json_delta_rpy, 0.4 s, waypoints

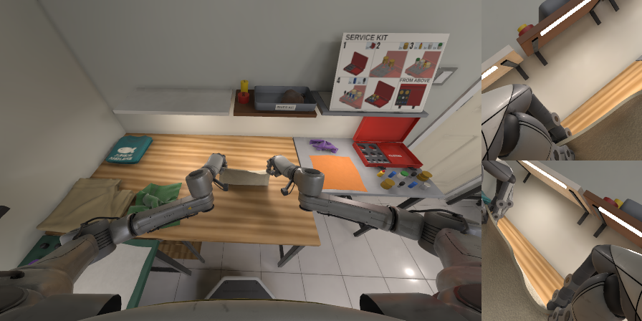R 600 -141 139, 37 19 -91, 81 42 41, 0, tips 17 42 135, 25 55 136, 11 61 137, -11 51 132. L 617 82 141, 41 -10 -91, -88 20 -43, 0, tips 18 -45 134, 27 -57 137, 7 -58 135, -11 -52 131. Base. Head 0 48. Camera 133 -1 737, 67 0 -75, 0 -100 0

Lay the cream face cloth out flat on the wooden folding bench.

{"right": {"position": {"x": -89.5, "y": 6.5, "z": -81.4}, "rotation": {"roll": -0.8, "pitch": 1.3, "yaw": -0.2}, "thumb": {"thumb_x": 6.8, "thumb_y": 45.8, "thumb_z": -26.7}, "index": {"index_x": -7.8, "index_y": -27.3, "index_z": -14.8}, "middle": {"middle_x": -5.3, "middle_y": -17.9, "middle_z": -9.1}, "ring": {"ring_x": 0.0, "ring_y": 0.2, "ring_z": -0.7}}, "left": {"position": {"x": -88.8, "y": 8.6, "z": -80.8}, "rotation": {"roll": 0.5, "pitch": 1.1, "yaw": -0.1}, "thumb": {"thumb_x": 5.8, "thumb_y": -42.0, "thumb_z": -25.1}, "index": {"index_x": -9.2, "index_y": 29.2, "index_z": -15.2}, "middle": {"middle_x": -1.4, "middle_y": 11.9, "middle_z": -6.0}, "ring": {"ring_x": 0.0, "ring_y": 0.1, "ring_z": 0.0}}}
